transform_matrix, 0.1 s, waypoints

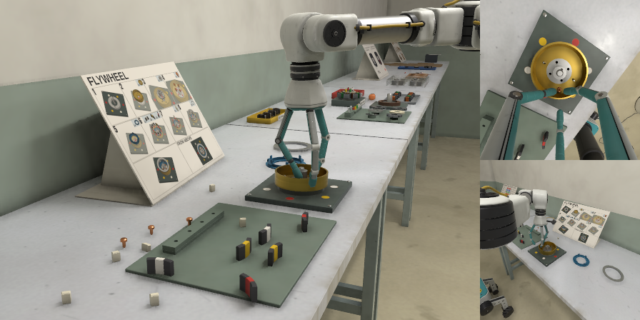R 487 -370 51, -4 -3 -100, -100 -2 4, 36, tips 0 -15 200, 14 7 199, -36 21 199. Base. Camera 207 598 356, 39 -88 -26, -91 -41 0
matrix: 0.017 -0.999 -0.043 0.487 -0.999 -0.016 -0.030 -0.370 0.029 0.043 -0.999 0.051; gripper: 0.036; thumb: 0.000 -0.015 0.200; index: 0.014 0.007 0.199; middle: -0.036 0.021 0.199
base: 0.000 0.000 0.000

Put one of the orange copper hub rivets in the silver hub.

matrix: 0.015 -0.999 -0.042 0.486 -1.000 -0.014 -0.024 -0.370 0.024 0.042 -0.999 0.039; gripper: 0.037; thumb: 0.000 -0.017 0.200; middle: -0.037 0.021 0.199
